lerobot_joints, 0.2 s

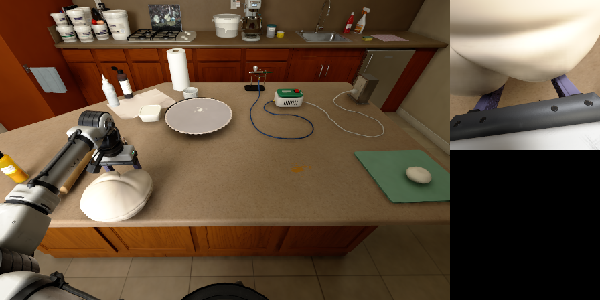R joints -81 86 83 87 -86 -93 -9, 708 345 961, 7 0 -100, -5 100 0, 80. Torso joints 684. Base. Head 0 42. Camera 254 0 1483, 74 0 -67, 0 -100 0
{"j1.pos": -80.6, "j2.pos": 86.3, "j3.pos": 83.2, "j4.pos": 87.3, "j5.pos": -85.5, "j6.pos": -92.8, "j7.pos": -9.4, "grip.pos": 73, "t1.pos": 684.1, "forward.pos": 0.0, "left.pos": 0.0, "turn_left.pos": 0.0, "pan.pos": 0.0, "tilt.pos": 41.9}

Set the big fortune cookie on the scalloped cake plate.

{"j1.pos": -84.1, "j2.pos": 85.6, "j3.pos": 82.9, "j4.pos": 91.6, "j5.pos": -85.6, "j6.pos": -93.6, "j7.pos": -10.2, "grip.pos": 72, "t1.pos": 684.1, "forward.pos": 0.0, "left.pos": 0.0, "turn_left.pos": 0.0, "pan.pos": 0.0, "tilt.pos": 41.9}
